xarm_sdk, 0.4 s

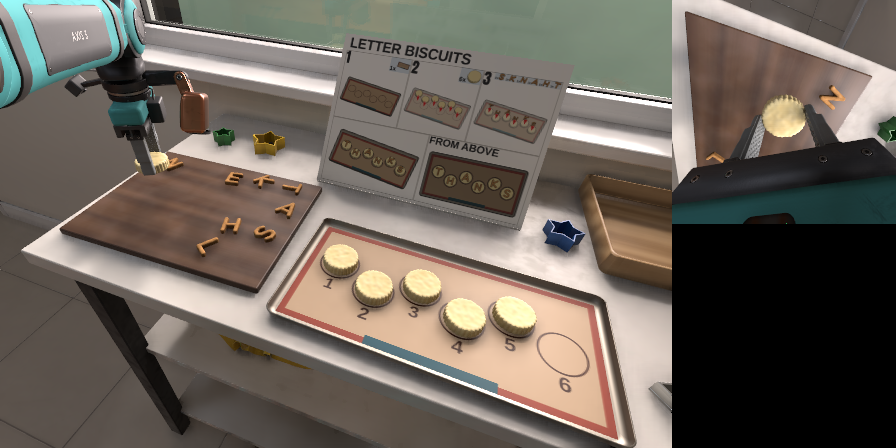R 664 338 82, 0 0 -100, 87 50 0, 56. Camera 204 -164 448, 73 21 -65, 32 -95 4
arm.set_servo_cartesian([664.1, 337.9, 82.0, 179.8, -0.1, 119.9])
arm.set_gripper_position(434)

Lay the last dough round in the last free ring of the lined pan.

arm.set_servo_cartesian([662.3, 320.7, 87.4, 179.9, 0.0, 119.7])
arm.set_gripper_position(404)
